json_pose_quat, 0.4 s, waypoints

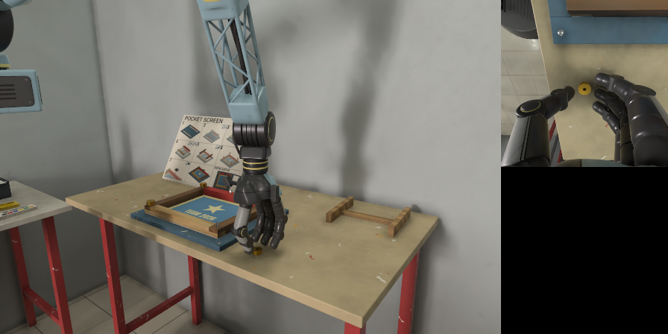R 587 -242 37, 0 -1 -100, 95 31 -1, 34, tips 0 -30 176, 30 27 178, 0 28 178, -30 28 178. Camera 168 -948 433, 48 84 -25, 86 -50 -2
{"arm": {"position": [0.587, -0.242, 0.037], "rotation": [0.001, 0.587, 0.809, -0.005], "gripper": 0.034, "thumb": [0.000, -0.030, 0.176], "index": [0.030, 0.027, 0.178], "middle": [0.000, 0.028, 0.178], "ring": [-0.030, 0.028, 0.178]}}

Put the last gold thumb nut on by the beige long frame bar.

{"arm": {"position": [0.587, -0.242, 0.021], "gripper": 0.035, "ring": [-0.030, 0.027, 0.178]}}
